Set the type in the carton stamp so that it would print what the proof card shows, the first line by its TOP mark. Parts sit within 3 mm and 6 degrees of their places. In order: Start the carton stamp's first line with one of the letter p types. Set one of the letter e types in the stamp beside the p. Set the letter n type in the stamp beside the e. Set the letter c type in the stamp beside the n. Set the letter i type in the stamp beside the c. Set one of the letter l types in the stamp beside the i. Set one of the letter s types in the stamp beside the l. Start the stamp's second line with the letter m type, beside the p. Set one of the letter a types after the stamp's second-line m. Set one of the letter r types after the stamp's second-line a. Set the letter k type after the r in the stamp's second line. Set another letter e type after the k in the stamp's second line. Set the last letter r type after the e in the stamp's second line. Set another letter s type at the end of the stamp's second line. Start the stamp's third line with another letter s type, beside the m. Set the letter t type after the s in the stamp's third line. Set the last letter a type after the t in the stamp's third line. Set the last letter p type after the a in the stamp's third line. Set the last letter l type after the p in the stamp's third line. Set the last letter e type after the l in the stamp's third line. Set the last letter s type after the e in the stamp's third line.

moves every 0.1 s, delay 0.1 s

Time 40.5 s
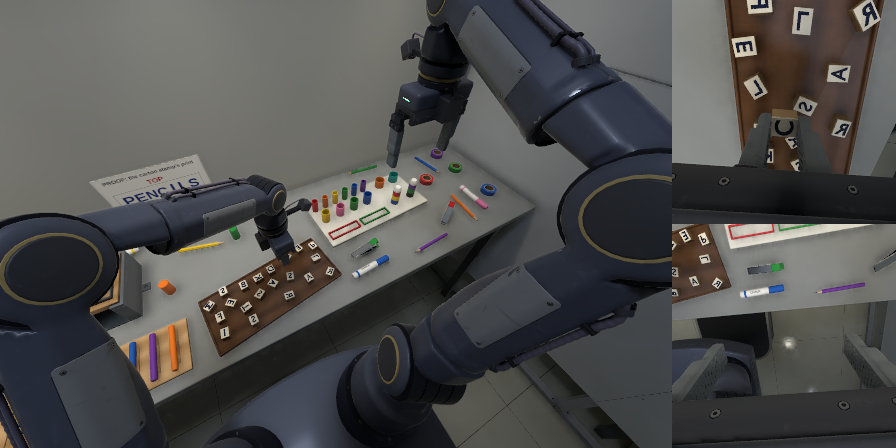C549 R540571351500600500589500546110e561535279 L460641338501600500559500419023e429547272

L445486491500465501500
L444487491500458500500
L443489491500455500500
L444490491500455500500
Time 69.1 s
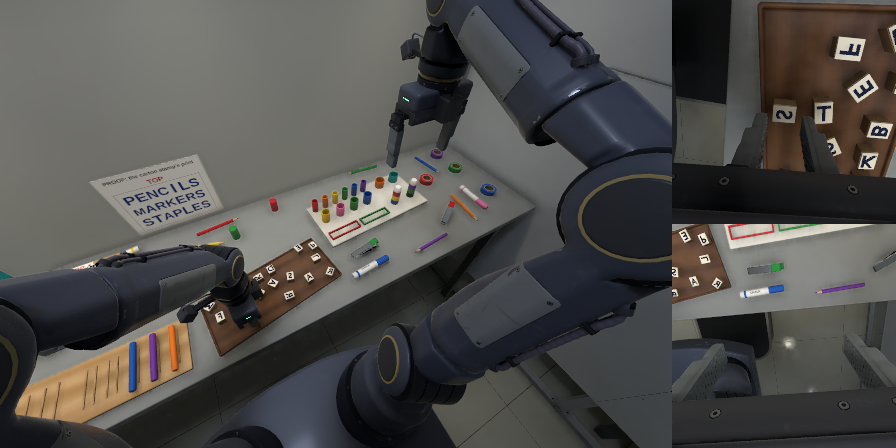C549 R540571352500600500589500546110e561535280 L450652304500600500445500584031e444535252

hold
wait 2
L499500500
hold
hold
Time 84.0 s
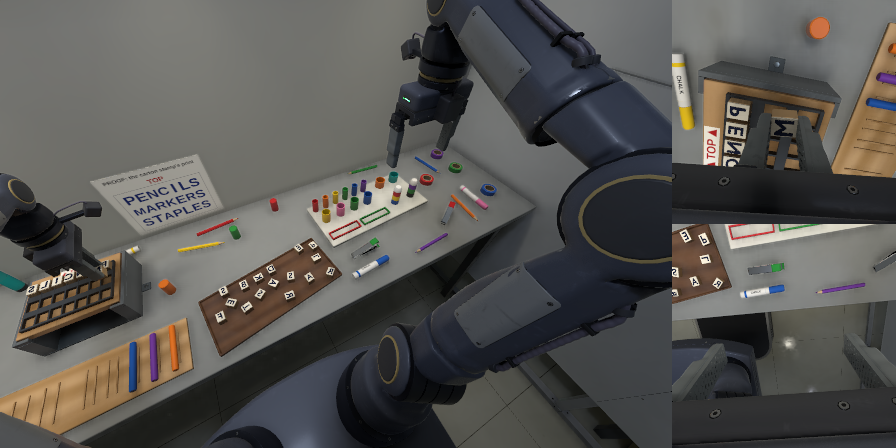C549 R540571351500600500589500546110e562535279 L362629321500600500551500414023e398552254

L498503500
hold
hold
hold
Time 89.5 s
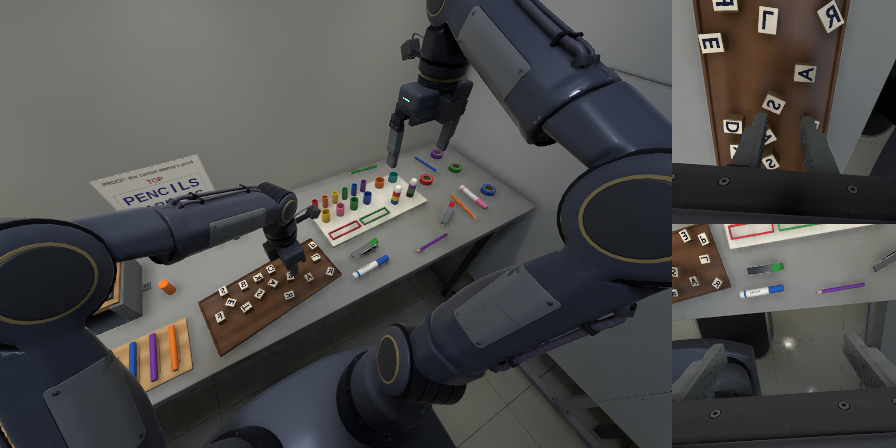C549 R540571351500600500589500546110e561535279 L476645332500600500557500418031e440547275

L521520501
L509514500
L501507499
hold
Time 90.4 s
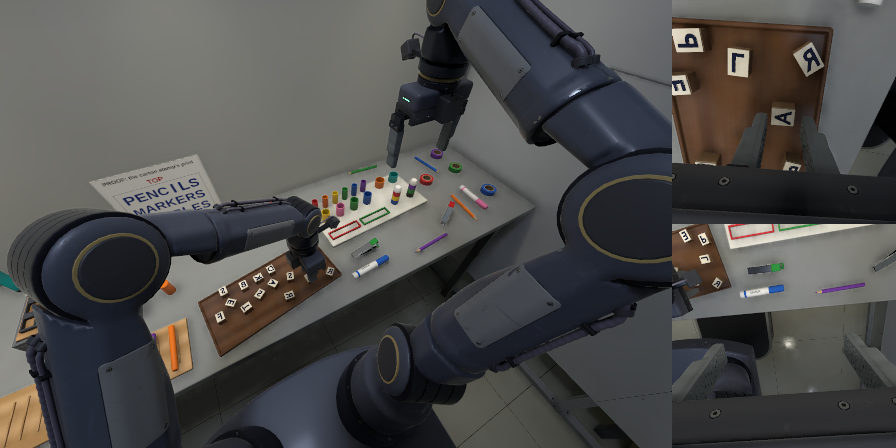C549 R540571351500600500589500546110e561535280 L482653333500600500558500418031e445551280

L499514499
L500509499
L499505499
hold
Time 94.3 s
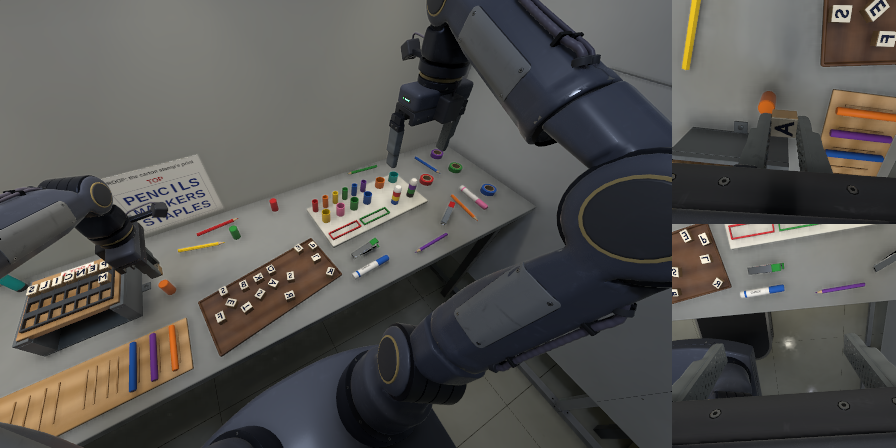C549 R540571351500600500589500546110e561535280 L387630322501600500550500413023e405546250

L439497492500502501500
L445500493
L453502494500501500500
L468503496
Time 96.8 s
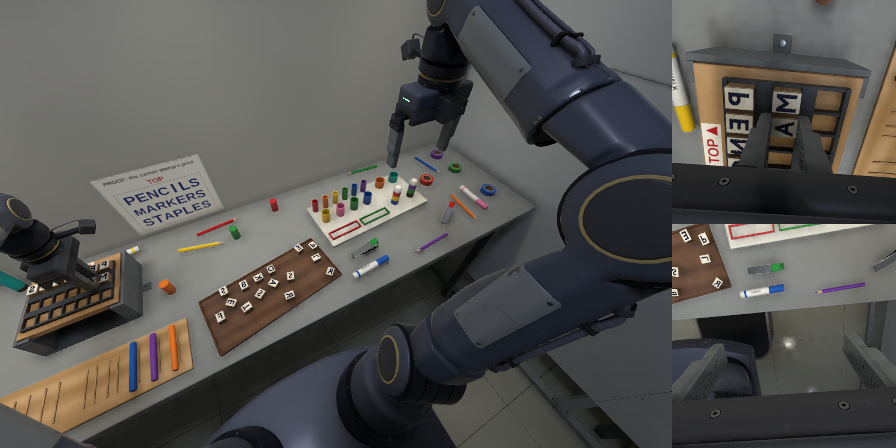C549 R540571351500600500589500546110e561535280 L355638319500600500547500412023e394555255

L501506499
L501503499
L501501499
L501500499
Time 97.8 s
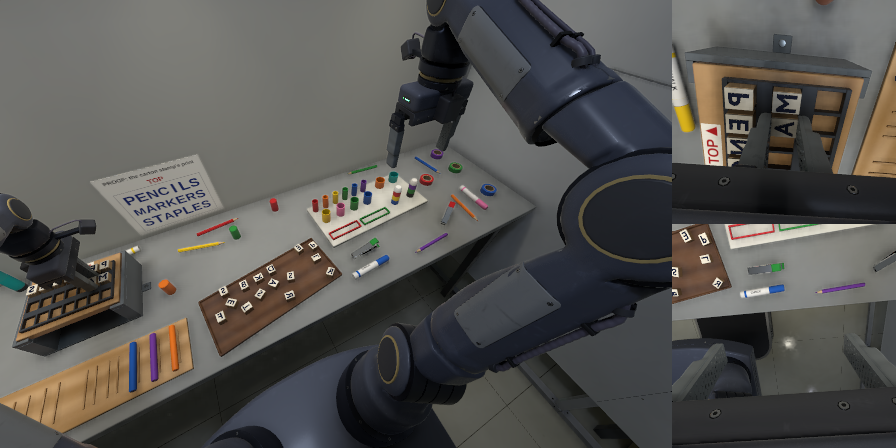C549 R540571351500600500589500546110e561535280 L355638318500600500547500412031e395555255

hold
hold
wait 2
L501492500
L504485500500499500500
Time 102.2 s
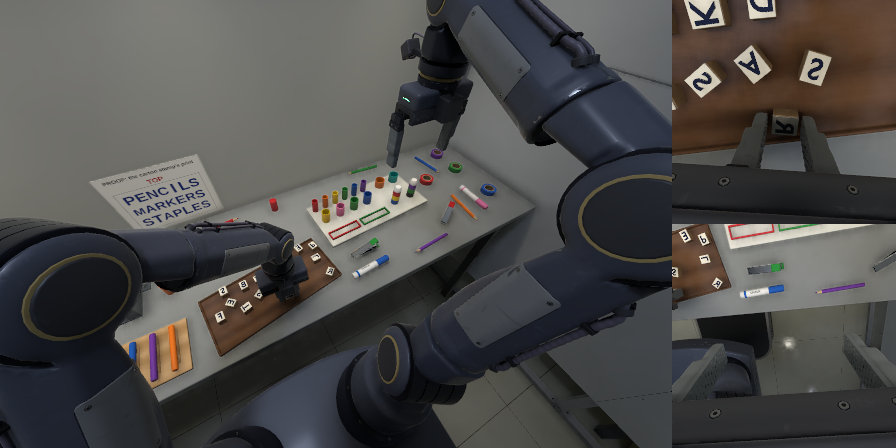C549 R540571351500600500589500546110e561535280 L470658319500600500591500541031e447543270

hold
hold
L500499499500500500469
hold
hold
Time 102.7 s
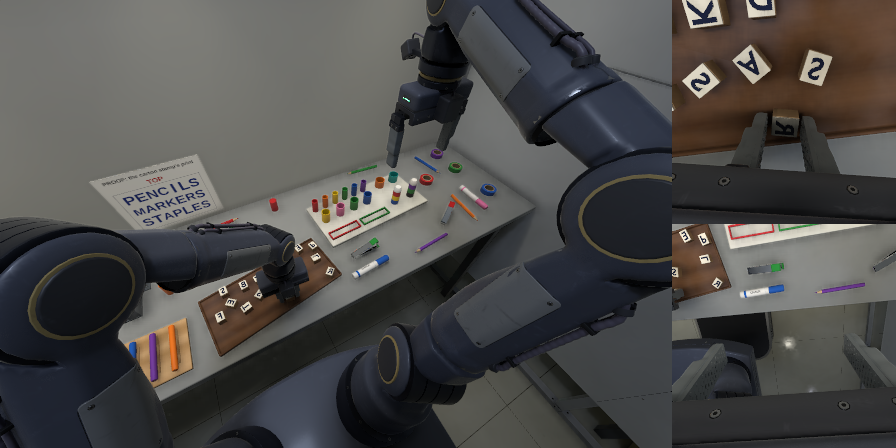C549 R540571351500600500589500546110e561535280 L470658319500600500591500541024e447543270

hold
hold
hold
L499493499
L498484499
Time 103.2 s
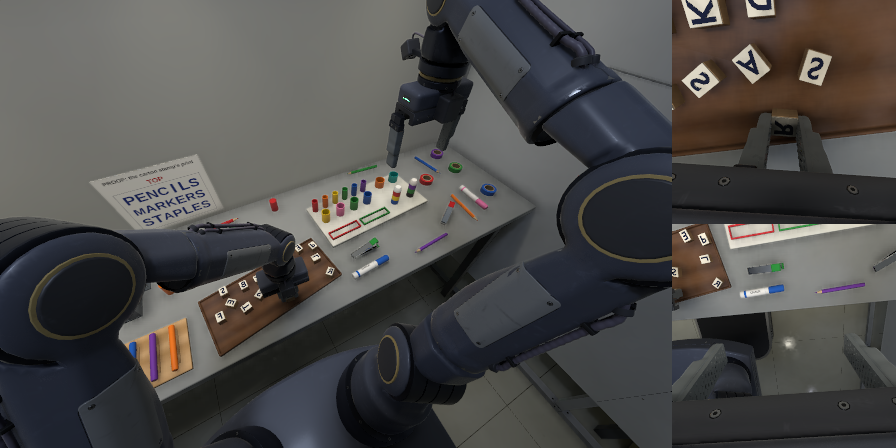C549 R540571351500600500589500546110e561535280 L470657319500600500591500541023e447543269

L491472499500499500500
L481465498500498500500
L465465497500494500500
L451471497500490500500
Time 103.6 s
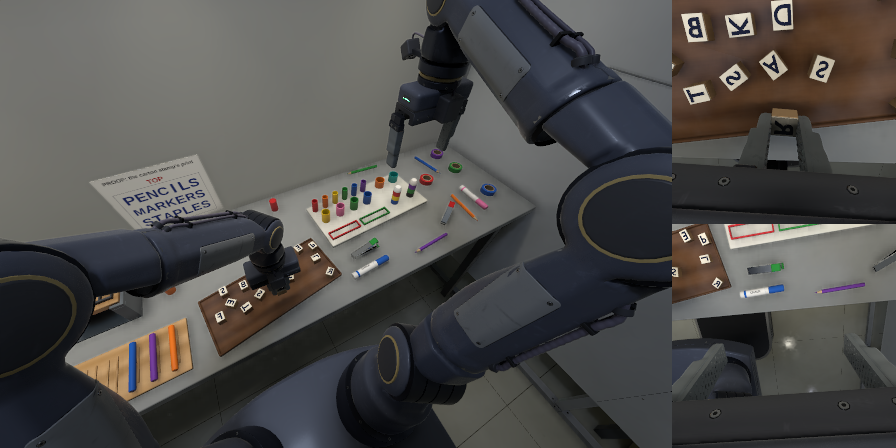C549 R540571351500600500589500546110e561535280 L462644319500600500590500544023e440538260

L442477497500484500500
L441482497500480500500
L441485497499476500500
L440486497500472500500
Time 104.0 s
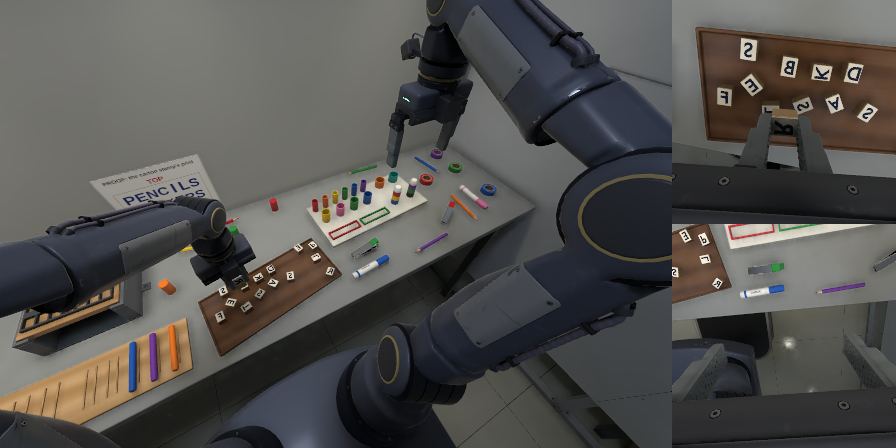C549 R540571351500600500589500546110e561535280 L436636318501600500573500569023e430536251

L440489497500472501500
L439490497500472501500
L439491497500471500500
L439492497500471500500
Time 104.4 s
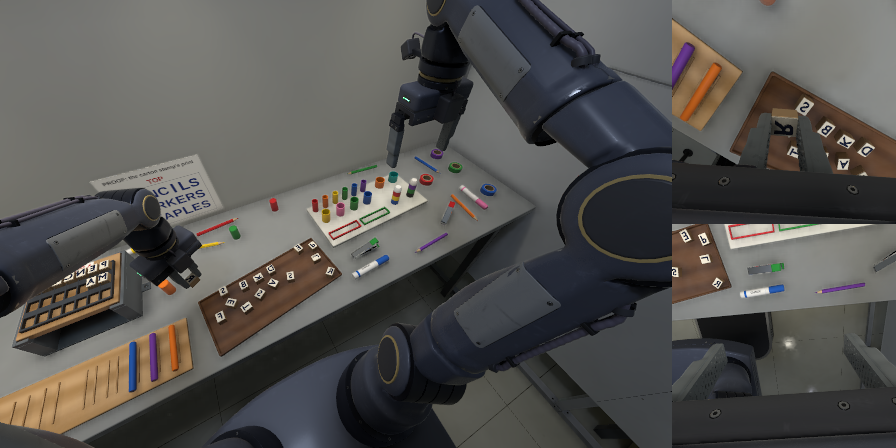C549 R540571351500600500589500546110e561535280 L411631317501600500538500593023e425537249

L438493497500471501500
L438494497500471501500
L438495497500472500500
L438496497500472500500
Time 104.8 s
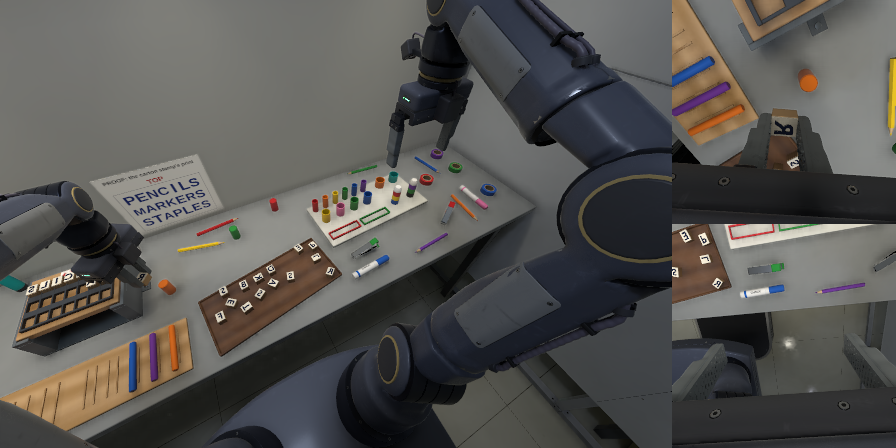C549 R540571351500600500589500546110e561535280 L384629317501600500496500600023e420540253

L438497497500473501500
L440499498500476501500
L445502498500480501500
L455504498501486500500
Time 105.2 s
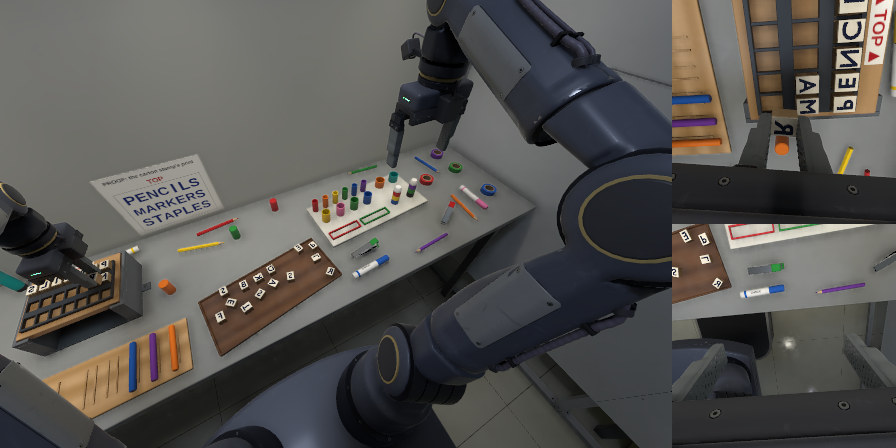C549 R540571351500600500589500546110e561535279 L358629316500600499461501592023e411548262

L471505498501492500500
L484506498500496501500
L494504499
hold
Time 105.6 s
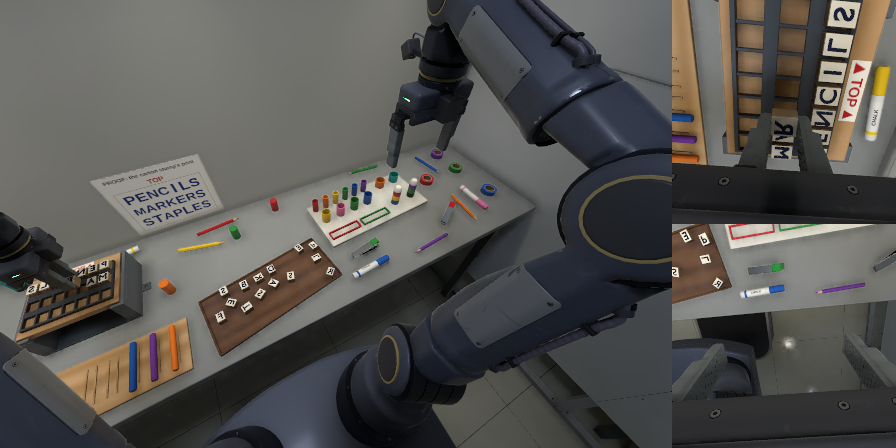C549 R540571351500600500589500546110e562535279 L350631315500600500453500588023e407552265

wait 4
L501499500
hold
hold
hold
L501506499
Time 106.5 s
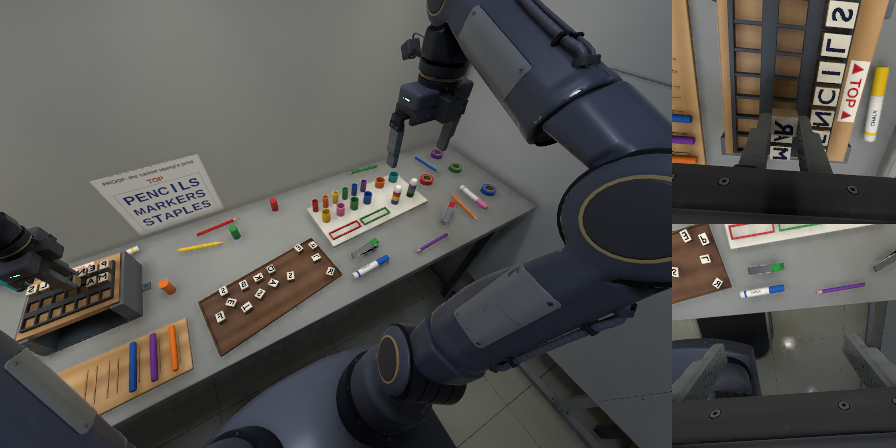C549 R540571351500600500589500546110e561535279 L350631316500600500453500588023e407552265

L502513499
L501514499
L501512499
L500512499
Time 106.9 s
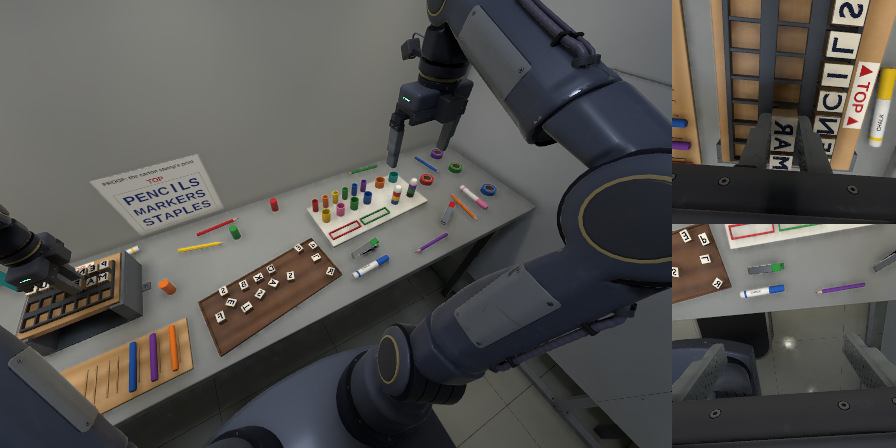C549 R540571351500600500589500546110e561535279 L350636316500600500453500588023e406553266

L500512499
L501510499
hold
L501505499
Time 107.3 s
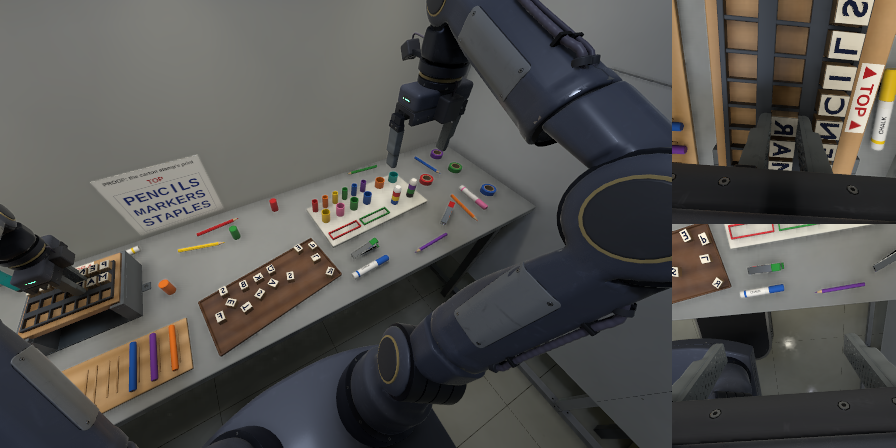C549 R540571352500600500589500546110e561535280 L350638316500600500453500588023e405554267

L501501499
hold
L501500499
hold
hold
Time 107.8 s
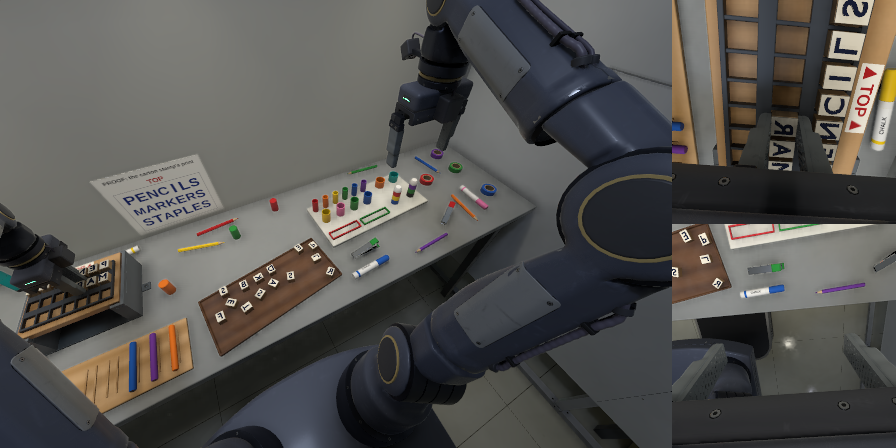C549 R540571351500600500589500546110e561535280 L350638316500600500453500588023e406554267

L501500499501500499510
L501500499501500499508
L501500499500500500500
hold
L500499499
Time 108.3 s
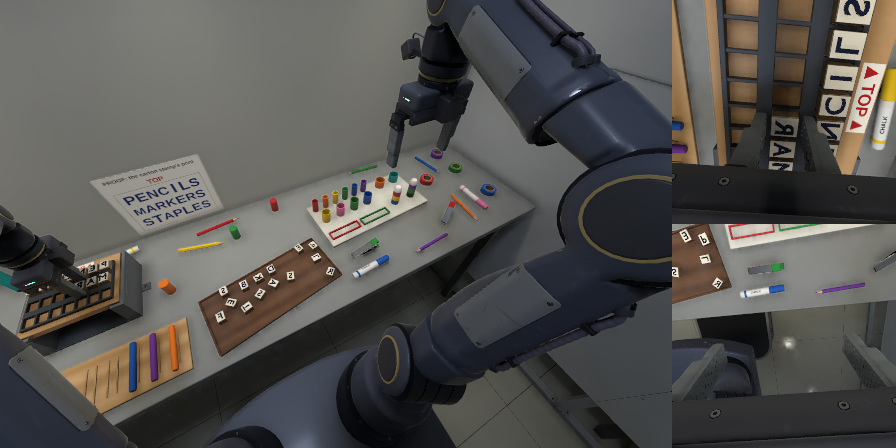C549 R540571351500600500589500546110e561535279 L350638316500600500453500588031e406553267

hold
hold
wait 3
L500492499
L503485500500502500500
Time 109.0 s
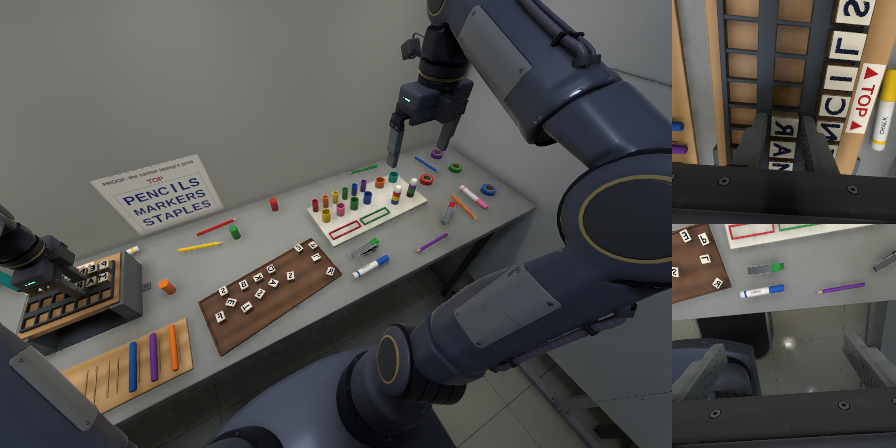C549 R540571351500600500589500546110e561535279 L350638316500600500453500588031e406553266

L519483502500506500500
L538485506500511500500
L553489508500517500500
L561494509500522500500
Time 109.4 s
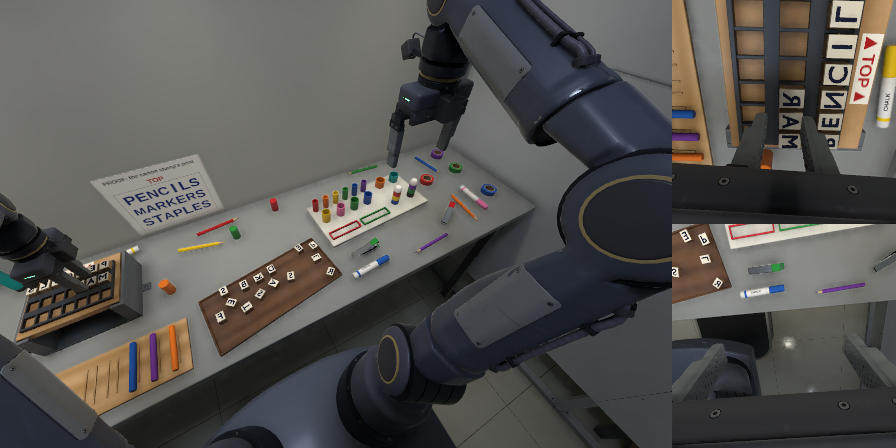C549 R540571351500600500589500546110e562535279 L361631318500600500464500593031e413547262

L562499510500525500500
L564501511500527500500
L563504510500528500500
L561505510500527500500
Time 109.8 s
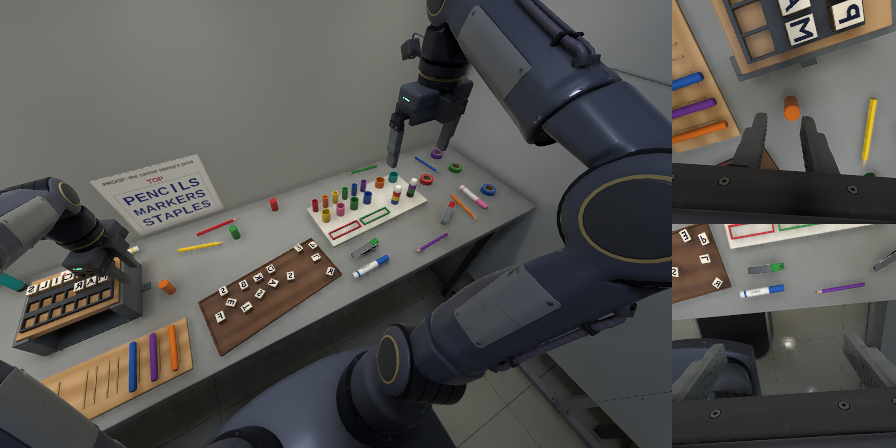C549 R540571351500600500589500546110e561535280 L388631322499600500502500600031e421541257

L562507510500527499500
L563509510500528499500
L560511509500527500500
L560513509500527500500
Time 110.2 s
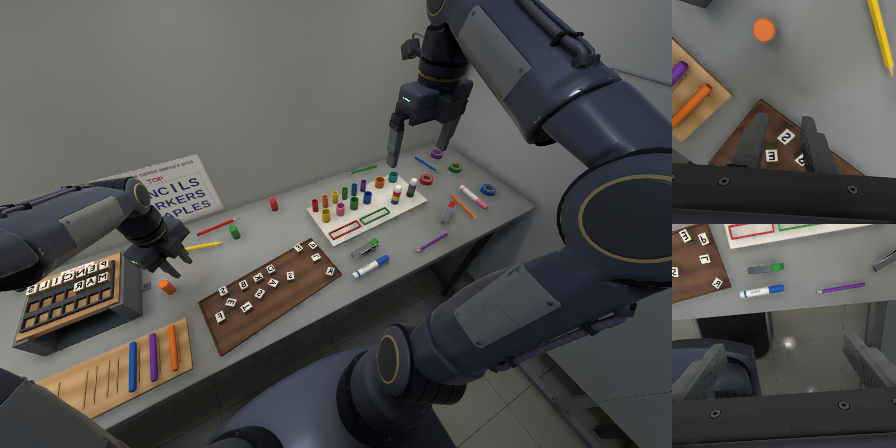C549 R540571351500600500589500546110e561535280 L414635327500600500542500591031e428540259

L560517510500527500500
L557521509500525499500
L548525507500520499500
L537527505500516500500
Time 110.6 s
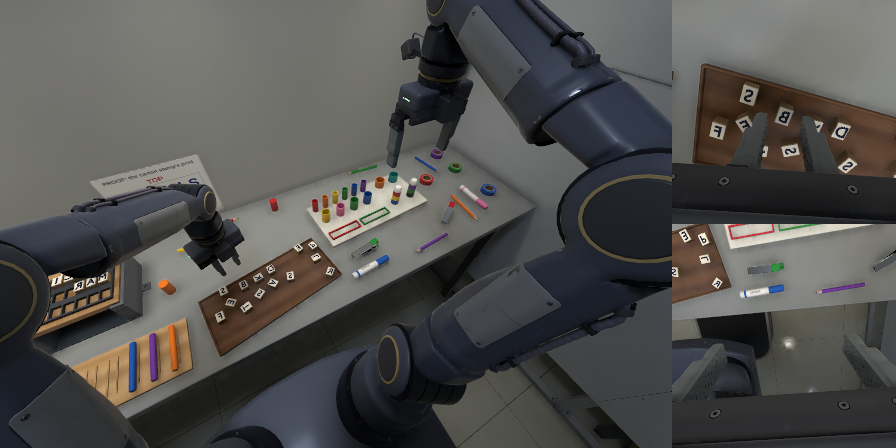C549 R540571351500600500589500546110e561535280 L439643331500600500573500569031e434542267

L520522503500509500500
L508516501501505499500
L501507499
hold
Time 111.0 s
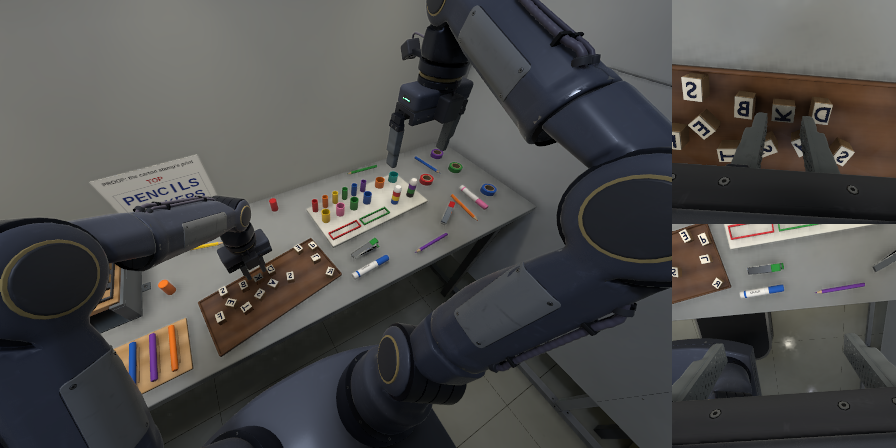C549 R540571351500600500589500546110e561535279 L447652333500600500581500559031e436545271

hold
L500500499
L499501499
L499508499
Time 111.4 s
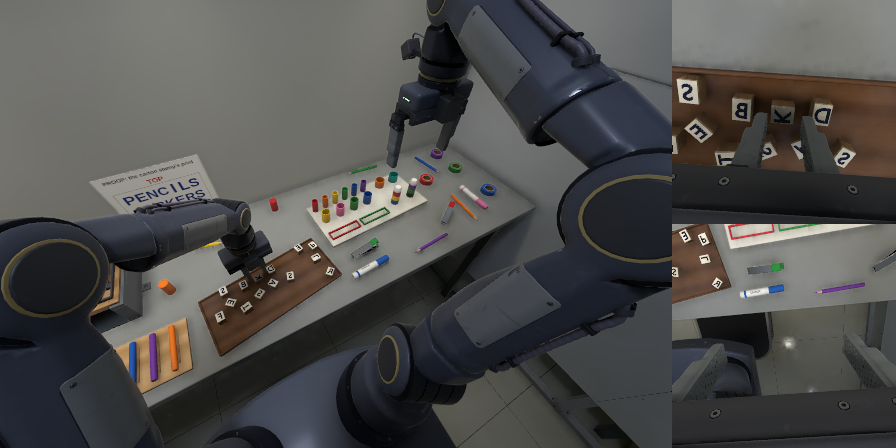C549 R540571351500600500589500546110e561535279 L447652333500600500581499559031e436545271

L499514498500499500500
L499515498
L499510499
L500505499
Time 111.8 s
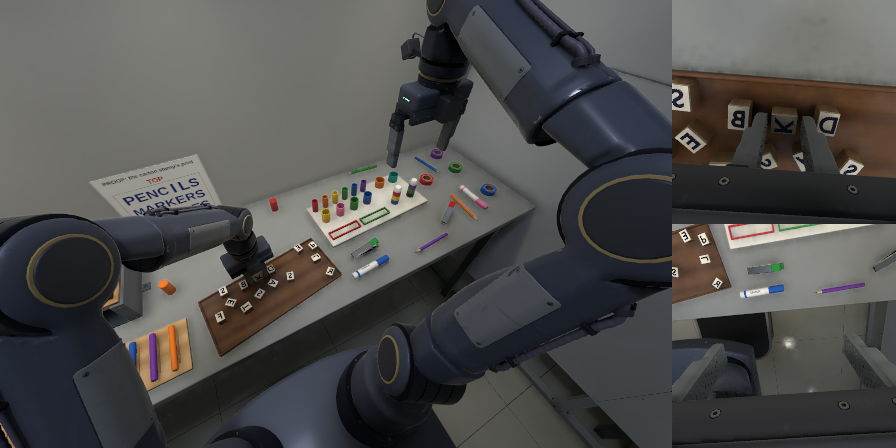C549 R540571351500600500589500546110e561535279 L447658332500600500580500559031e437547274

L500501499
hold
hold
hold
L500499499500500500469
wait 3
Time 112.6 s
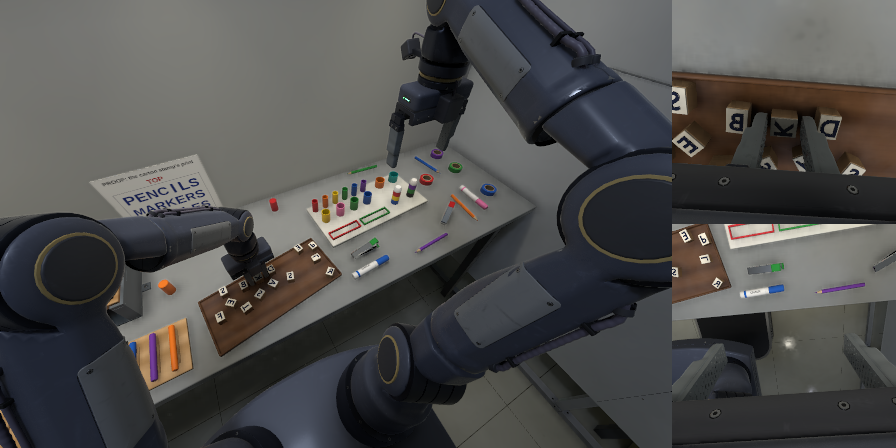C549 R540571351500600500589500546110e561535279 L447658333500600500580500559031e437547275

hold
hold
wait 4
L499500498
hold
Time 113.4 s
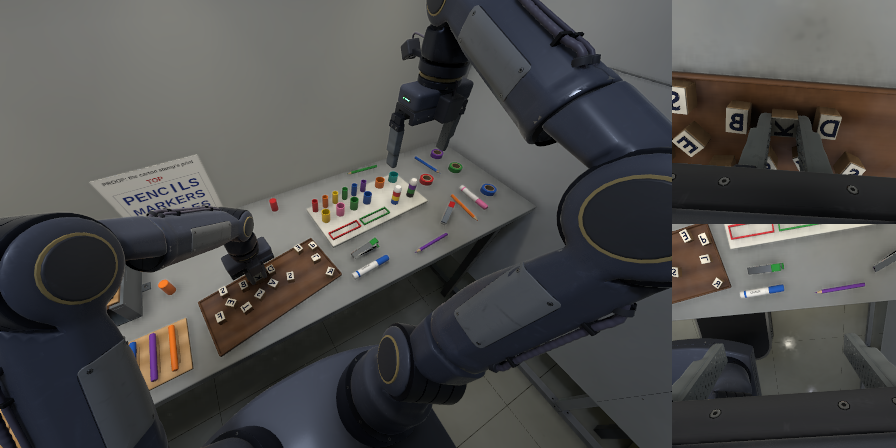C549 R540571351500600500589500546110e561535279 L447658332500600500580500559023e437547275

hold
L499500499
hold
L499499499
L499493499
L498485499
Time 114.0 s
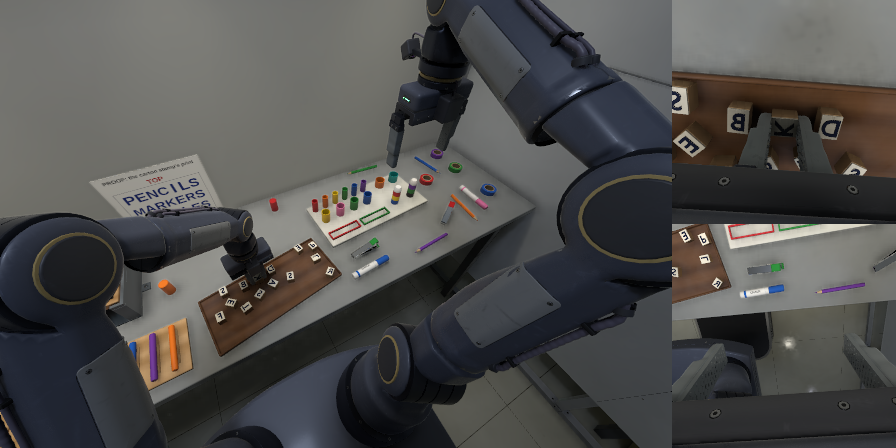C549 R540571351500600500589500546110e561535279 L446657332500600500580500559023e437547274

L493473498
L484464496500498500500
L468463492500494500500
L453469490500489500500
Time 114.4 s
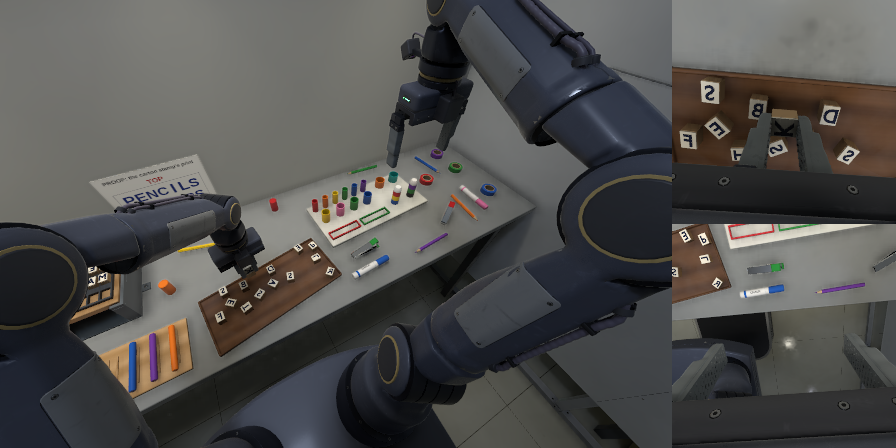C549 R540571351500600500589500546110e561535279 L439644331500600500578500563023e432542265

L446476489500483500500
L444481488499479500500
L443484487499475500500
L441486488500473501500
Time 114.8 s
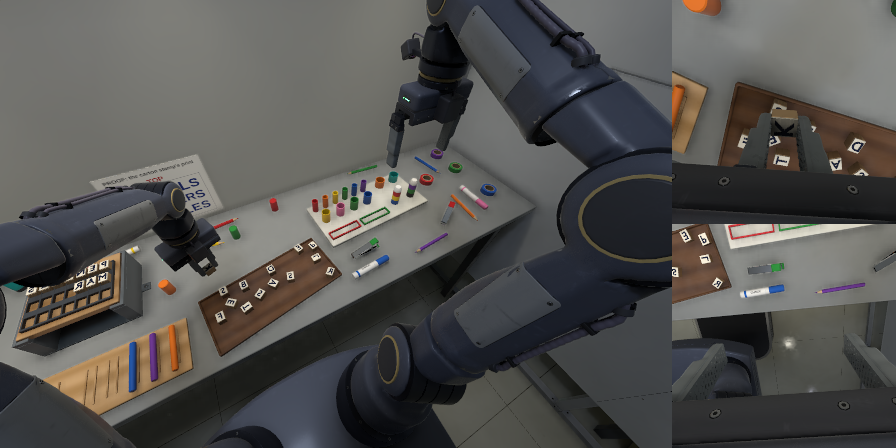C549 R540571351500600500589500546110e561535280 L415635326501600500556500583023e425540258

L441487488500472501500
L441489487500472500500
L442491488500473500500
L441492488500473501500
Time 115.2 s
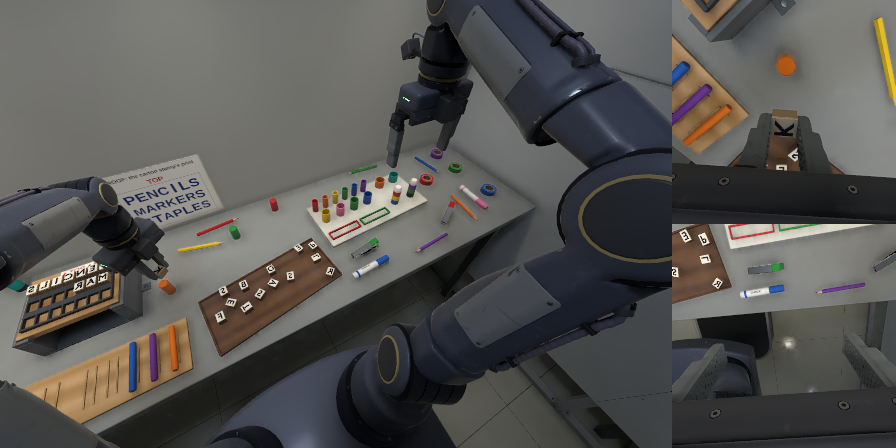C549 R540571351500600500589500546110e561535280 L390631321501600500517500598023e420541256

L442494488500473501500
L440495487500472500500
L441496488500473500500
L442498488500475501500
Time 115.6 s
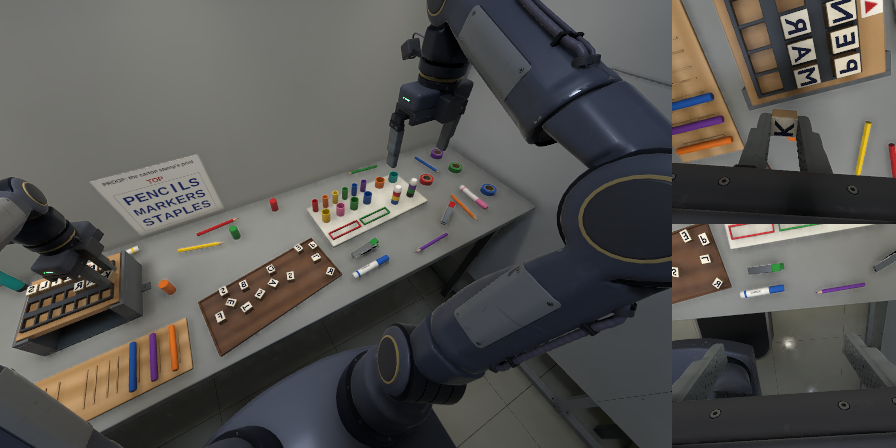C549 R540571351500600500589500546110e561535280 L364628316501600500476501597023e412546260

L449501489501480501500
L456504490501484501500
L472506494500491500500
L484506496500496500500
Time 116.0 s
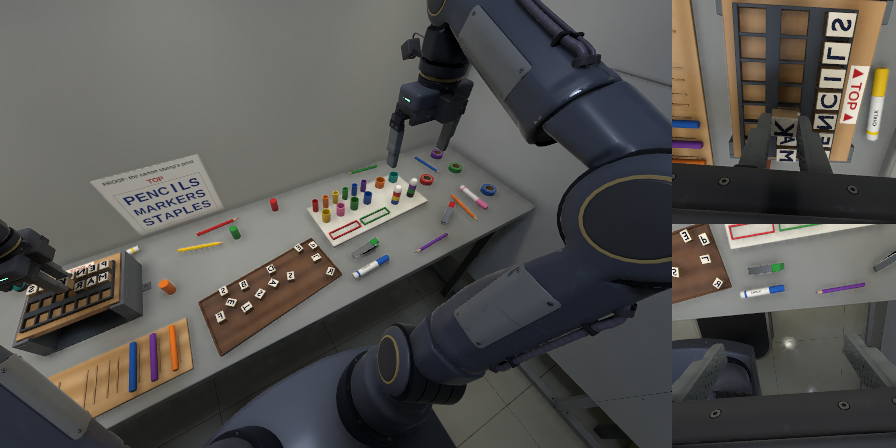C549 R540571351500600500589500546110e562535280 L346630313500600500454500589023e405553264

L494503498
hold
hold
hold
hold
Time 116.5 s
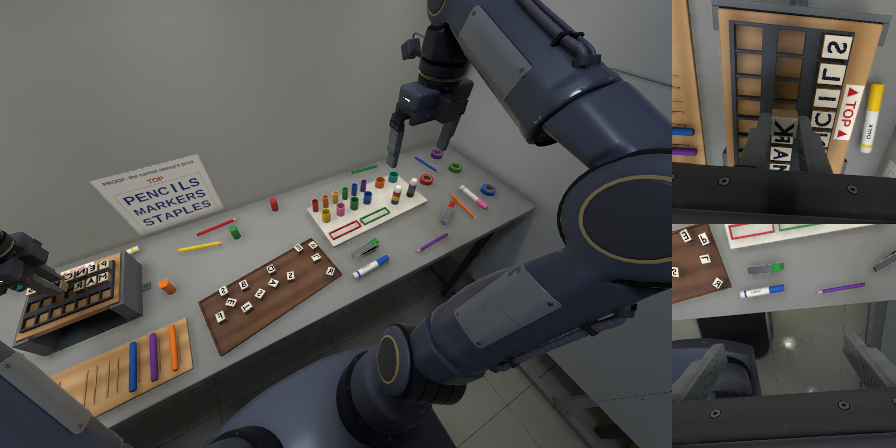C549 R540571351500600500589500546110e561535279 L344631313500600500453500588023e404554264

L501500500
hold
L501499500
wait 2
L501506499
L501513499
L501514499
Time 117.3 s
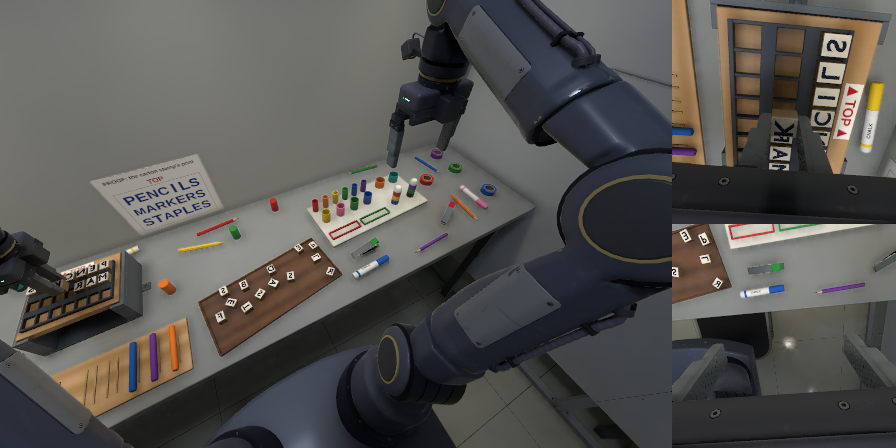C549 R540571351500600500589500546110e561535280 L345633313500600500453500588023e403554265

L501511500
L501511499
L500512499
L500511499
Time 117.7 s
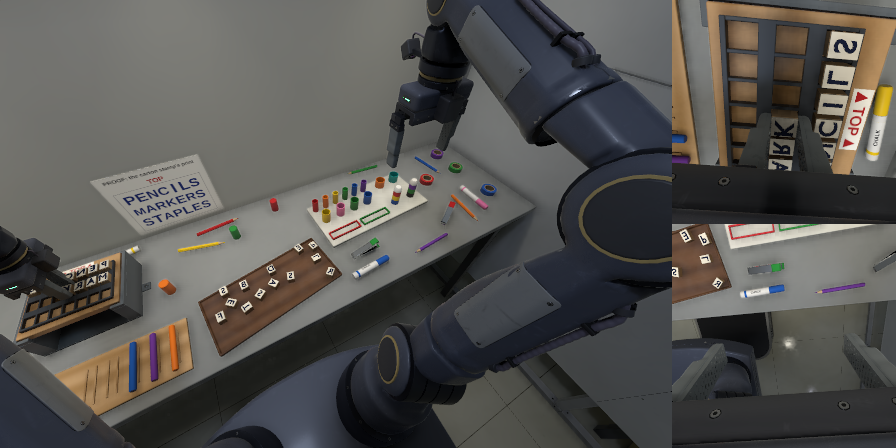C549 R540571351500600500589500546110e561535280 L344638313500600501453499588023e402555266

L501508499
L501504499
L501501499
L501500499
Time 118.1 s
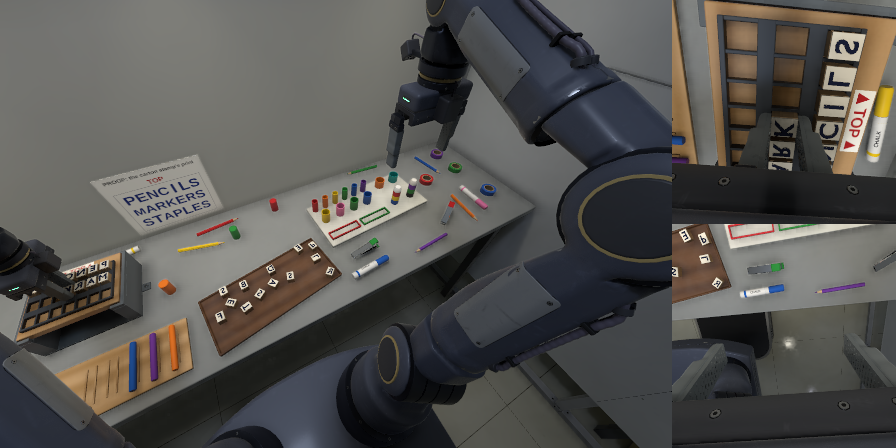C549 R540571352500600500589500546110e561535280 L344638313500600501453499588023e403555266

hold
hold
L501500499500500500510
L501500499500500500508
hold
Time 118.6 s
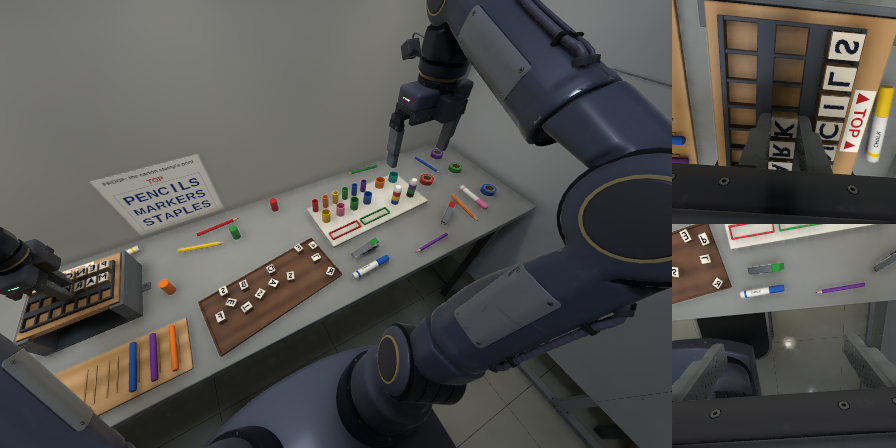C549 R540571351500600500589500546110e561535280 L345638313500600500453500588027e403555266

hold
L500499499
hold
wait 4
L501493499
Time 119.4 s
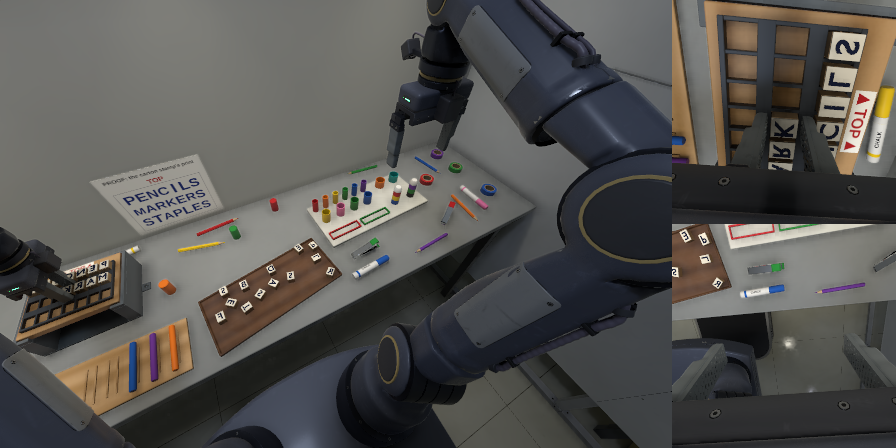C549 R540571351500600500589500546110e561535279 L345638313500600500453500588031e403555266

L503486500500499500500
L517483505
L534485511500499500500
L549489516500498500500
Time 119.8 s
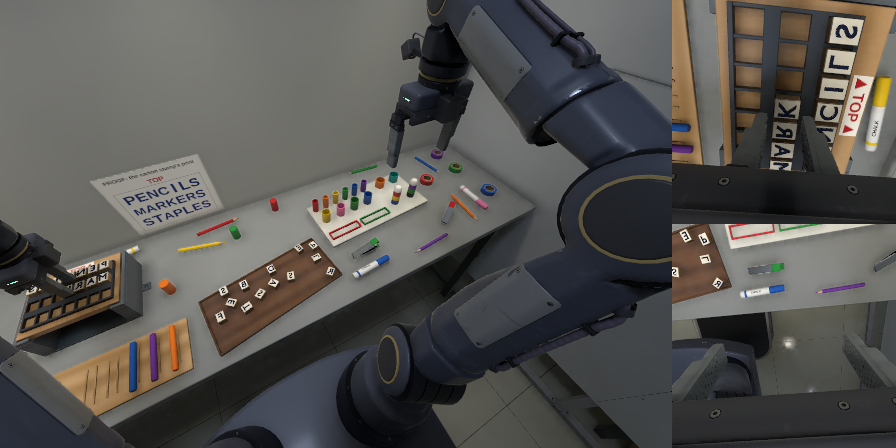C549 R540571351500600500589500546110e562535279 L352632315500600500452500588031e407551264

L556493518500497500500e530484501
L558497520500497500500
L559499520500497500500
L558501519500496500500
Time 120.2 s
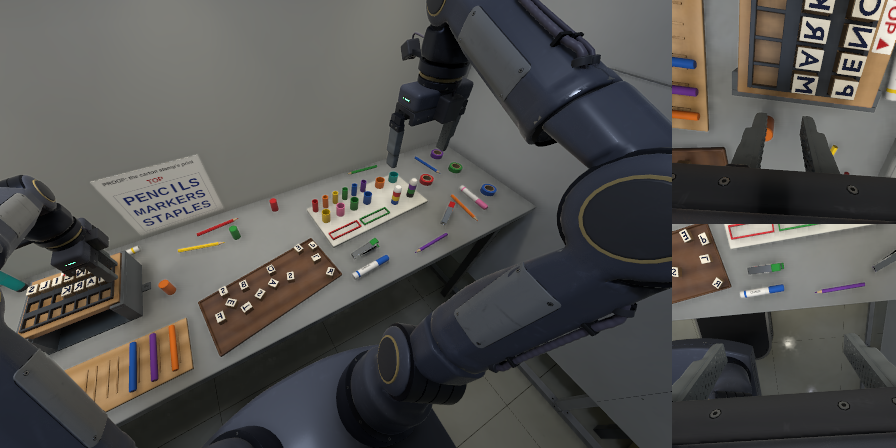C549 R540571351500600500589500546110e561535279 L376631324499600500448499586031e420545264

L559501519500496499500
L558502519500496499500
L558503519500496500500
L558504519500496500500
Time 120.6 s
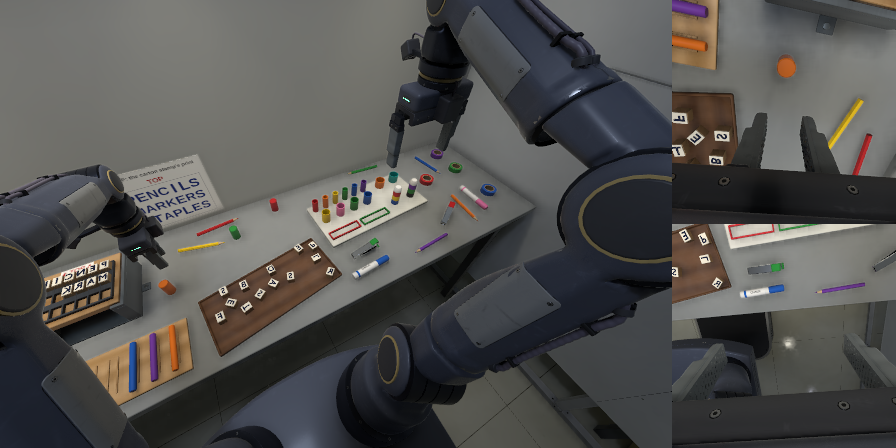C549 R540571351500600500589500546110e561535279 L401632332500600500443500582031e431543266

L558505520500496500500
L557506519500496499500
L557507519500496499500
L558508519500496500500
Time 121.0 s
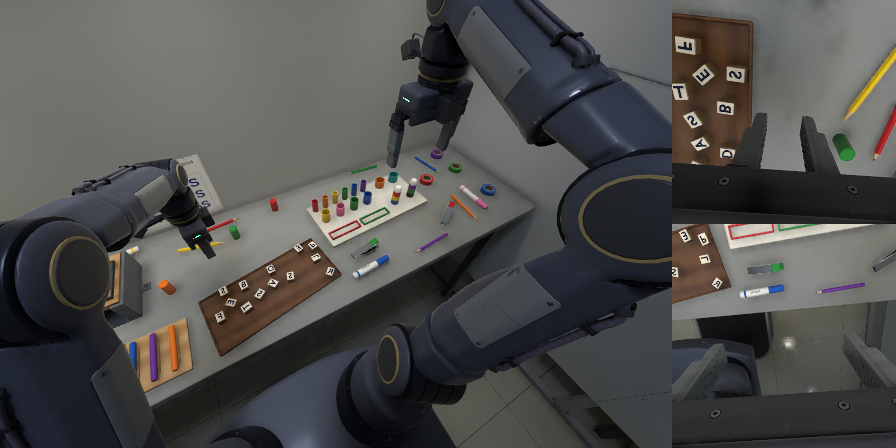C549 R540571351500600500589500546110e561535279 L426635341500600500438500579031e443545271

L556508518500496500500
L557510518501496500500
L555512519501496500500
L554515518500496499500
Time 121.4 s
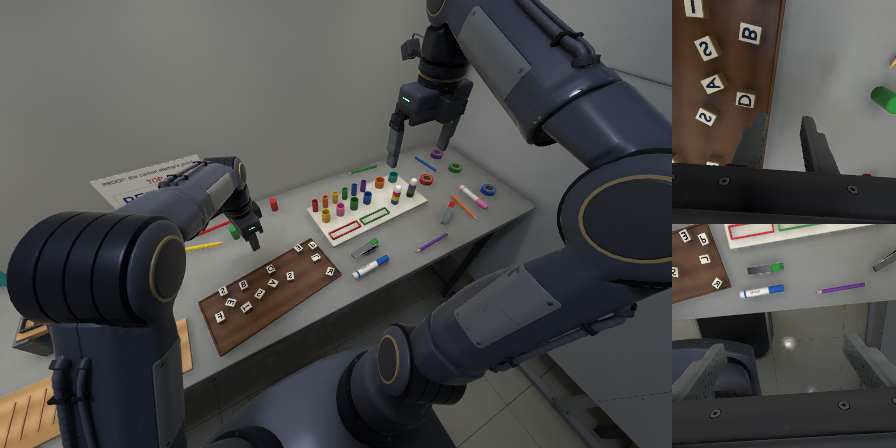C549 R540571351500600500589500546110e561535279 L450639350499600500433500575031e455550278

L553519518500497499500
L545522515501498500500
L536523511501498500500
L521519506
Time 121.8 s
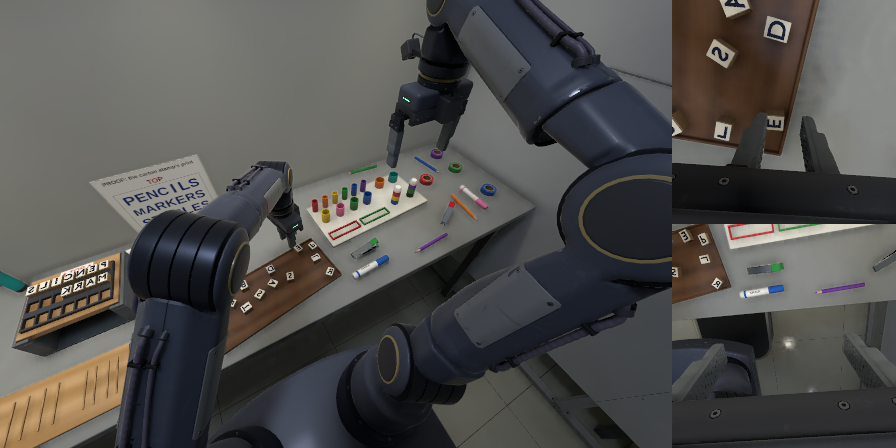C549 R540571351500600500589500546110e561535279 L470648356499600500430500572031e466559284

L509514502
L502507500
hold
hold
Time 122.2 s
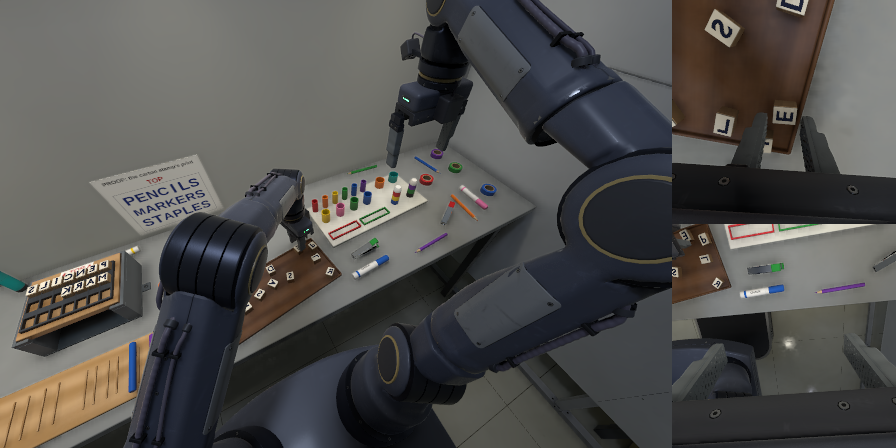C549 R540571351500600500589500546110e561535279 L472653357500600500430500572031e467561286

hold
hold
L499499499
L498499499
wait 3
L500506498
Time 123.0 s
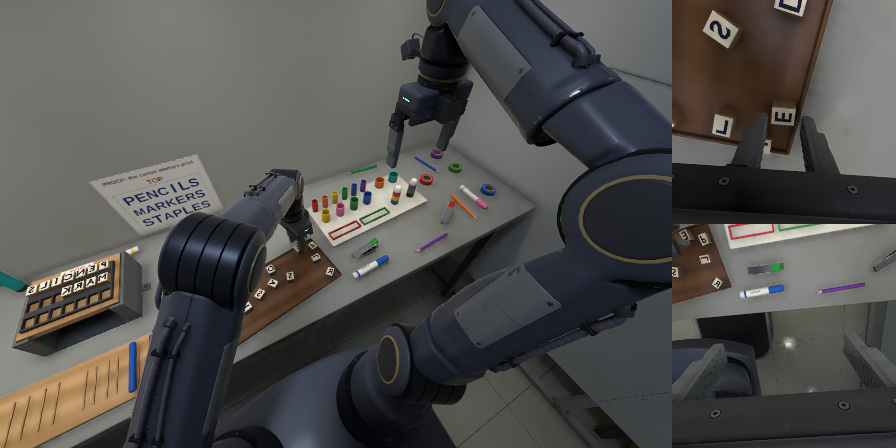C549 R540571351500600500589500546110e561535279 L472652357500600500430500572031e467561286

L500513498500501500500
L500514498
L500510499
L500505499
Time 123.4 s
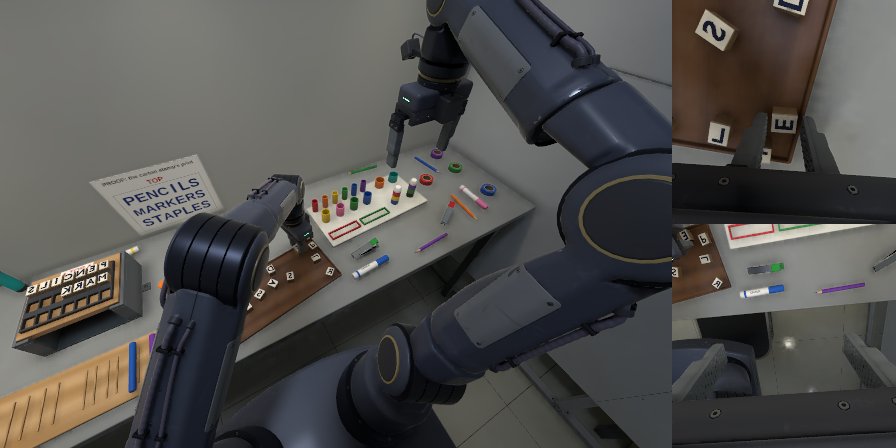C549 R540571351500600500589500546110e561535279 L472657357500600500431500572031e468563288

hold
hold
L500499499500500500469
hold
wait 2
